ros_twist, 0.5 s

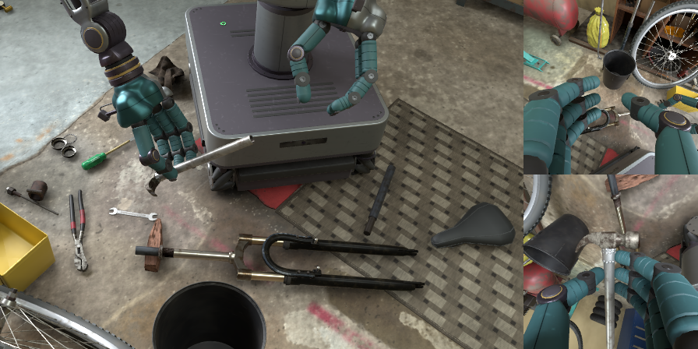R 445 -375 338, 49 36 -79, -84 44 -32, 16, tips 0 -26 231, 37 18 235, 0 18 234, -37 18 234. L 536 -64 608, 64 -42 -64, -42 -89 16, 42, tips 0 37 232, 37 -33 234, 0 -33 234, -37 -33 234. Camera 1372 -421 1402, -62 18 -76, 20 98 7

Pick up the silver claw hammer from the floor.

right_twist: {linear: {x: 0.025, y: 0.098, z: 0.103}, angular: {x: 0.44, y: -0.22, z: -0.16}}
right_gripper: {position: 0.002}
right_thumb: {thumb_x: 0.000, thumb_y: 0.000, thumb_z: 0.000}
right_index: {index_x: 0.000, index_y: 0.000, index_z: 0.000}
right_middle: {middle_x: 0.000, middle_y: 0.000, middle_z: 0.000}
right_ring: {ring_x: 0.000, ring_y: 0.000, ring_z: 0.000}
left_twist: {linear: {x: -0.046, y: -0.006, z: 0.042}, angular: {x: -0.14, y: -0.34, z: -0.14}}
left_gripper: {position: 0.042}
left_thumb: {thumb_x: 0.000, thumb_y: 0.000, thumb_z: 0.000}
left_index: {index_x: 0.000, index_y: 0.000, index_z: 0.000}
left_middle: {middle_x: 0.000, middle_y: 0.000, middle_z: 0.000}
left_ring: {ring_x: 0.000, ring_y: 0.000, ring_z: 0.000}
